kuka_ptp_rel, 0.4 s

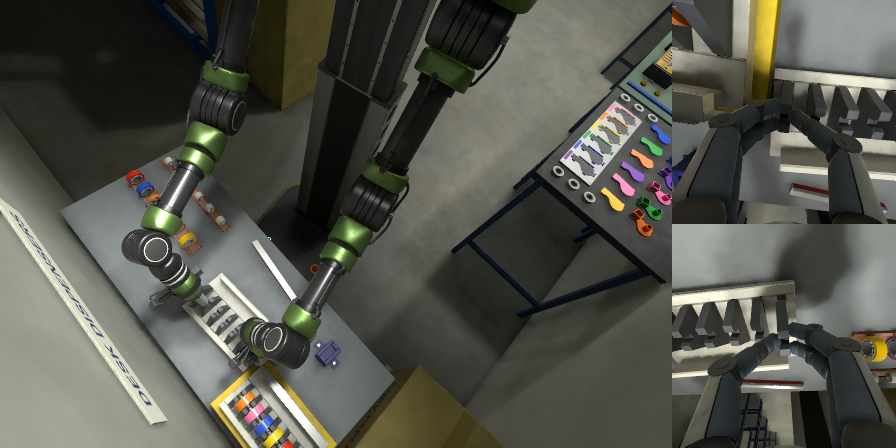R joints -12 31 52 40 -74 107, 623 -27 943, -11 1 -99, -19 -98 1, 7, tips 0 -12 145, 12 12 146, -12 12 146. L joints 3 31 48 39 -83 66, 658 177 916, 16 0 -99, -19 -98 -3, 7, tips 0 13 145, 12 -11 146, -12 -11 146. Torso joints 806. Base. Camera 740 271 1916, -45 -10 -89, -51 84 17

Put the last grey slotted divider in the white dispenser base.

R: PTP_REL {A1 0.03, A2 0.29, A3 -1.20, A4 0.40, A5 0.68, A6 -0.72}
R: GRIP(0.0)
L: PTP_REL {A1 0.05, A2 0.09, A3 -0.24, A4 0.03, A5 0.08, A6 -0.14}
L: GRIP(0.0)
